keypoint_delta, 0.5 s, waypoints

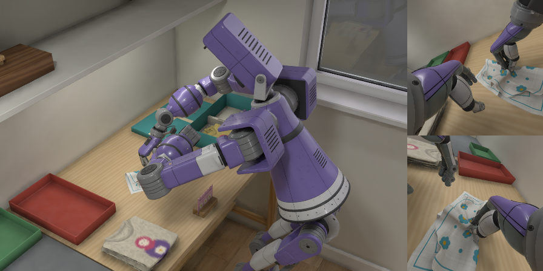R -214 1256 1640, 18 97 -15, -88 9 -47, 0, tips 16 39 124, 22 51 126, 4 47 126, -13 47 122. L -168 1195 1523, -4 100 1, 100 4 -4, 56, tips 15 -11 124, 21 -82 125, 4 -82 125, -13 -83 121. Base. Camera 1281, 0 55 83, 100 0 0

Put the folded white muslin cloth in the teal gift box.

R481503512533486485534490484t503533484i497480490m501489494 L505530514504499519499500475t500500500i500500500m500500500r500500500
